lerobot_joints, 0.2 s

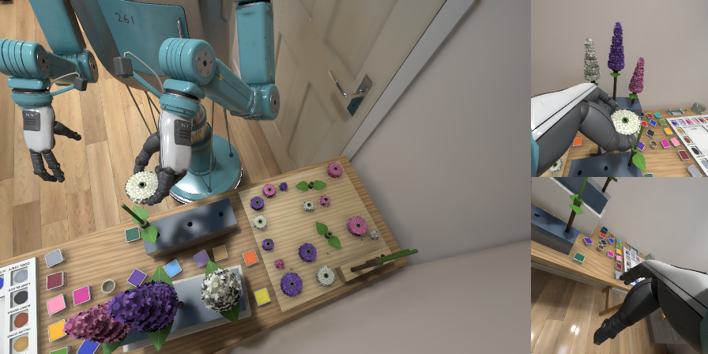R joints 13 3 -16 131 -5 -104 15, 416 -162 172, 0 0 -100, 100 0 0, 96, tips 15 -12 123, 21 106 124, 4 106 125. L joints 39 12 -23 122 9 -96 82, 535 108 329, 40 -58 -71, -82 -57 0, 32, tips 15 -14 124, 15 -78 125, 6 -44 63. Torso joints 407. Base. Camera 713 289 761, -45 6 -89, -6 99 10
{"right_j1.pos": 13.4, "right_j2.pos": 3.2, "right_j3.pos": -16.0, "right_j4.pos": 130.6, "right_j5.pos": -4.6, "right_j6.pos": -103.7, "right_j7.pos": 14.6, "right_grip.pos": 100, "right_thumb_x.pos": 15.0, "right_thumb_y.pos": -12.0, "right_thumb_z.pos": 123.1, "right_index_x.pos": 21.2, "right_index_y.pos": 105.6, "right_index_z.pos": 124.3, "right_middle_x.pos": 4.0, "right_middle_y.pos": 106.3, "right_middle_z.pos": 125.3, "left_j1.pos": 39.2, "left_j2.pos": 12.2, "left_j3.pos": -23.4, "left_j4.pos": 122.2, "left_j5.pos": 9.0, "left_j6.pos": -96.5, "left_j7.pos": 81.5, "left_grip.pos": 34, "left_thumb_x.pos": 15.3, "left_thumb_y.pos": -13.9, "left_thumb_z.pos": 124.1, "left_index_x.pos": 15.5, "left_index_y.pos": -78.3, "left_index_z.pos": 125.4, "left_middle_x.pos": 6.2, "left_middle_y.pos": -44.3, "left_middle_z.pos": 63.2, "t1.pos": 407.3, "forward.pos": 0.0, "left.pos": 0.0, "turn_left.pos": 0.0}

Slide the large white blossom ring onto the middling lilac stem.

{"right_j1.pos": 13.4, "right_j2.pos": 3.2, "right_j3.pos": -16.0, "right_j4.pos": 130.6, "right_j5.pos": -4.6, "right_j6.pos": -103.7, "right_j7.pos": 14.6, "right_grip.pos": 100, "right_thumb_x.pos": 15.0, "right_thumb_y.pos": -12.0, "right_thumb_z.pos": 123.1, "right_index_x.pos": 21.2, "right_index_y.pos": 105.6, "right_index_z.pos": 124.3, "right_middle_x.pos": 4.0, "right_middle_y.pos": 106.3, "right_middle_z.pos": 125.3, "left_j1.pos": 43.2, "left_j2.pos": 12.4, "left_j3.pos": -28.8, "left_j4.pos": 117.1, "left_j5.pos": 8.8, "left_j6.pos": -94.1, "left_j7.pos": 86.1, "left_grip.pos": 18, "left_thumb_x.pos": 16.2, "left_thumb_y.pos": -26.5, "left_thumb_z.pos": 122.4, "left_index_x.pos": 16.5, "left_index_y.pos": -65.7, "left_index_z.pos": 123.5, "left_middle_x.pos": 6.2, "left_middle_y.pos": -44.3, "left_middle_z.pos": 63.1, "t1.pos": 407.4, "forward.pos": 0.1, "left.pos": 0.2, "turn_left.pos": 0.0}
